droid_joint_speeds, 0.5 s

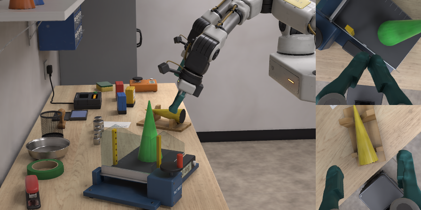R joints 85 53 63 121 85 -37 72, 439 -390 224, 38 -19 -90, -52 -85 -4, 69. L joints -57 65 -71 114 -79 -51 -68, 525 168 237, 45 -4 -89, -8 -100 0, 0. Torso joints 884. Camera 661 1580 645, -6 -96 -27, -100 7 -1

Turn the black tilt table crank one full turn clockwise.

[0.00, 0.00, 0.00, 0.00, 0.00, 0.00, 0.00, 0.03, 0.46, 0.25, 0.23, -0.09, 0.30, 0.01, -0.27, 1.00, 0.001]
